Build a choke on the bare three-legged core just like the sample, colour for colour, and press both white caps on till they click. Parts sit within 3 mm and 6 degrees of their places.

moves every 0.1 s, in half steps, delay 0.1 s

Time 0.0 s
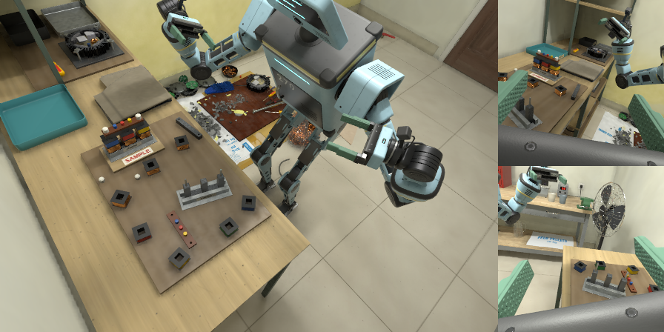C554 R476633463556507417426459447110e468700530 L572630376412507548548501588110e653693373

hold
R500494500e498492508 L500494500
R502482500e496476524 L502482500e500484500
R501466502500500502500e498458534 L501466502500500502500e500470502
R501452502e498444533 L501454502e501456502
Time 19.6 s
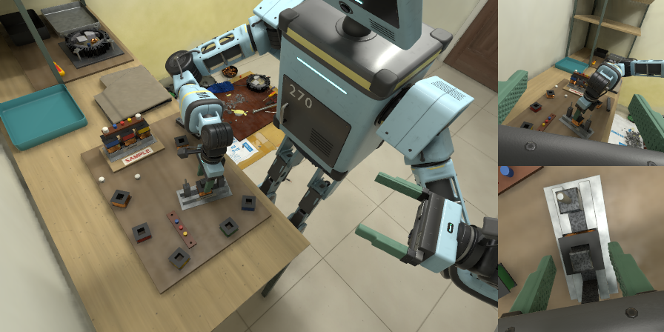C554 R485699375481598490456500590058e463647451 L564599307414507550551502586110e646660306

R429432487495464503503
R409462484495466503500
R399490484495466503500
R395510483495464505500
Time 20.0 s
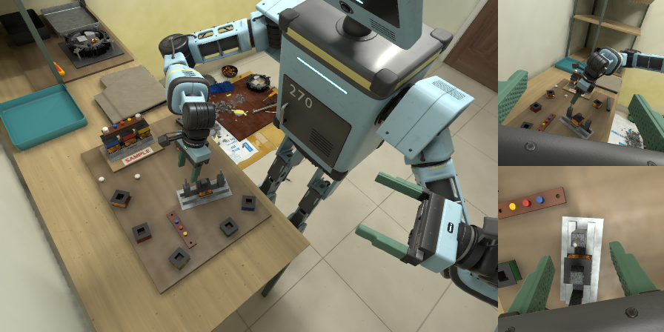C554 R471685372482597482435502576061e459637456 L564599307414507550551502586110e646659306

R395520483495464505503
R397526483495464505500
R399528484495464505500
R399532484495464505500
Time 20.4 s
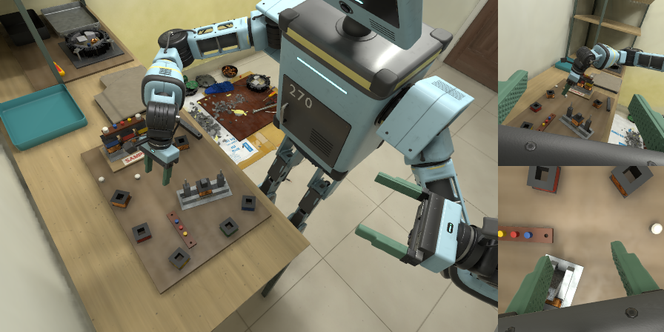C554 R448688368485595474417502556064e458636460 L564599307414507550551502586110e646660306

R401536484493464504500
R407544484493466504500
R417550486495468505503
R443552490497474503500
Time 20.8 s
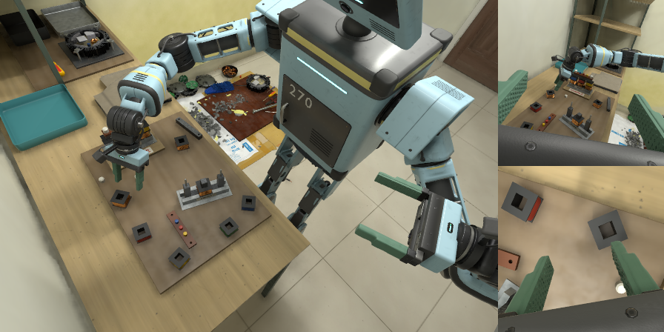C554 R427696365490594467405501532064e459638455 L564599307414507550551502586110e646659306

R468546494497482503500
R488530497498490501500
hold
hold
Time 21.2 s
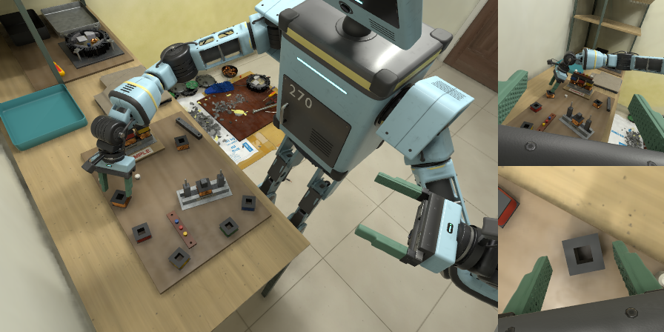C554 R418705363494593464402500518067e461641448 L564599307414507550551502586110e646659306

hold
hold
hold
R500522500
R500542498
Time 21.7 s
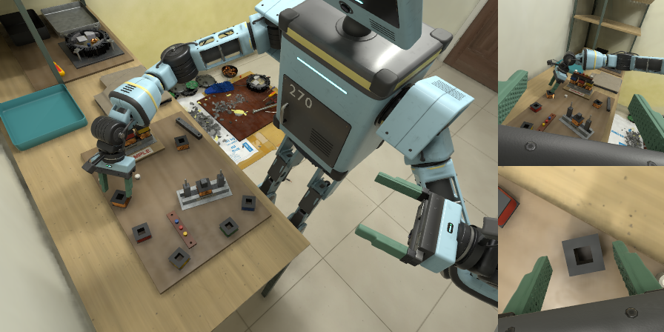C554 R418705363493593464402500518067e462641448 L564599307414507550551502586110e646659306

R502552499
R500544498
R500528502
R500510500
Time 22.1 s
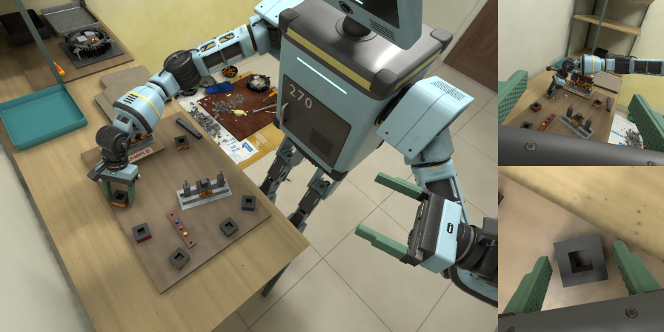C554 R419715363494593464402500518067e464645445 L564599307414507550551502586110e646660306

hold
R500500500500500500468
hold
hold
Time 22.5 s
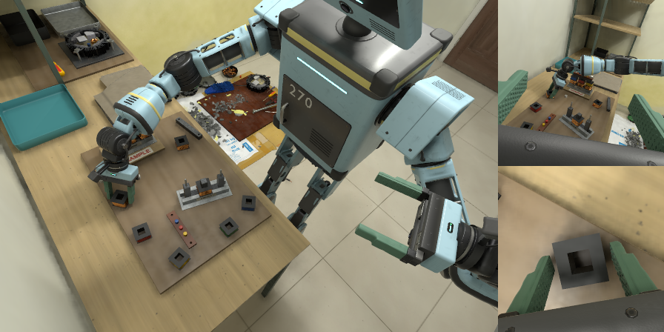C554 R418715363494593464402500518062e464646445 L564599307414507550551502586110e646659306

hold
hold
hold
R504480501500506500500
R510458500500512500500
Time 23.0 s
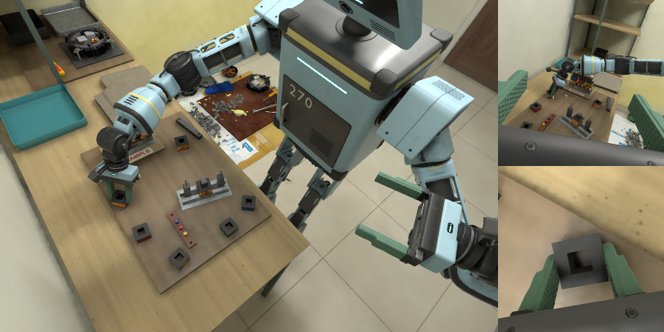C554 R419715363493593464402500518046e464646445 L564600307414507550551502586110e646659306

R525440500500522502500
R546438505500530500500
R560442506500536500500
R568446506500538498500
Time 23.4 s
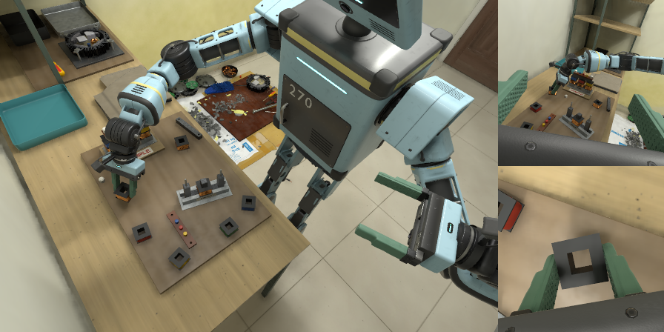C554 R426703364486593466407499536046e461642453 L564599307414507550551502586110e646659306

R573450505500536498500
R572452507500536500500
R574454508500538500500
R576456508500538498500
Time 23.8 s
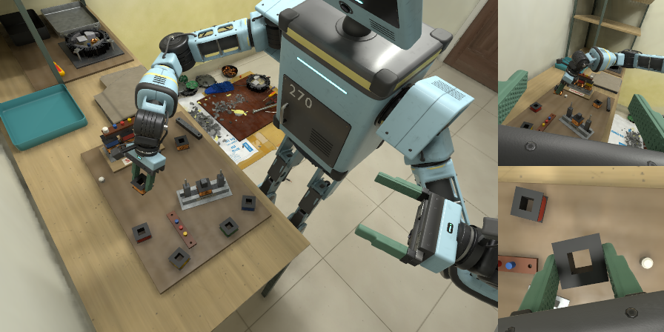C554 R441693366477593470420500560046e459638459 L564599307414507551551502586110e646660306

R579456507500538498500e498488481
R579460507502538499500
R581464507502538500500
R581470507500536500500
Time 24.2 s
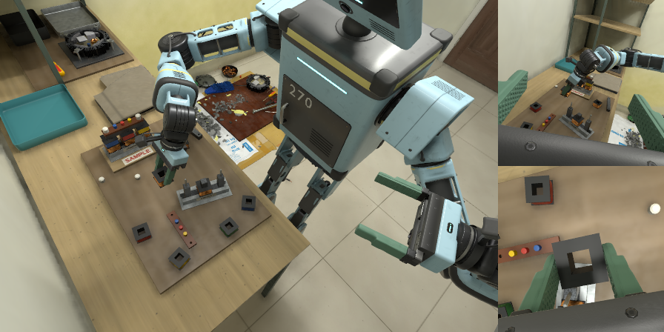C554 R458684368470593478441500580046e459636456 L564599307414507551551502586110e646660306

R570488507500532500500
R556512505502528499500
R533532502502518499500
R510542500
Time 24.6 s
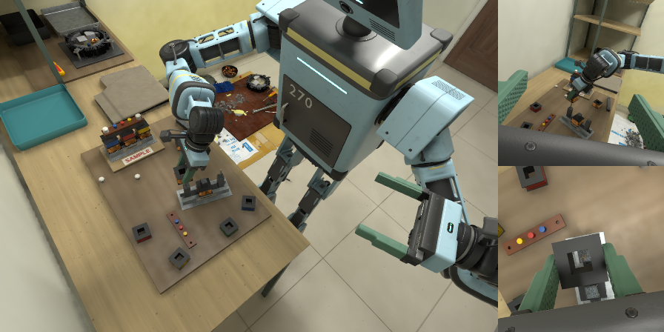C554 R471683369466593486460500592046e461639449 L564599307414507550551502586110e646660306

R500546500
R500542500
R500524500
R500508500
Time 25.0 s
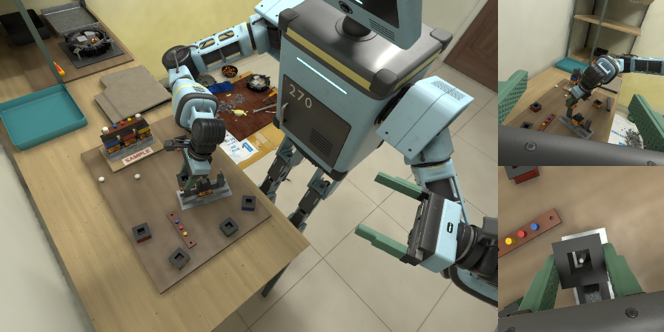C554 R472693369466593486461500592046e462643449 L564599307414507550551502586110e646660306

hold
hold
R500502500
R500506500
R500508502
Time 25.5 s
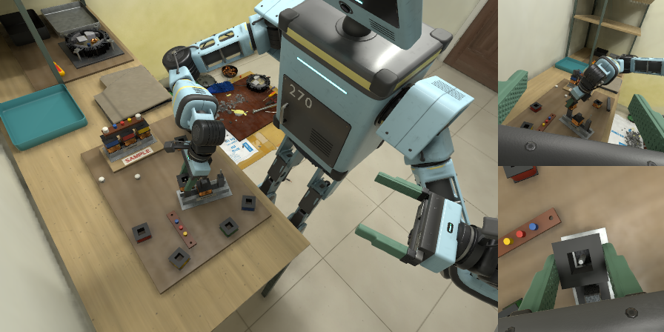C554 R472693369466593486461500592046e462644449 L564599307414507550551502586110e646659306

R500510502
R500510500
R502510500
R502510500
